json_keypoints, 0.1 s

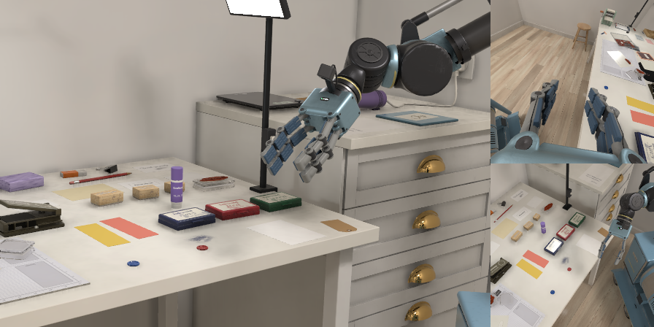R 26 551 189, -64 48 -59, 61 79 -2, 62. Camera -1314 484 492, 97 10 -22, 11 -99 3
{"arm": {"points": [102.8, 493.0, 260.2, 0.6, 518.7, 189.8, 50.5, 583.2, 188.2]}}

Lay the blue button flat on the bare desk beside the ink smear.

{"arm": {"points": [94.2, 540.6, 237.4, -6.0, 573.5, 167.4, 47.0, 634.1, 166.3]}}
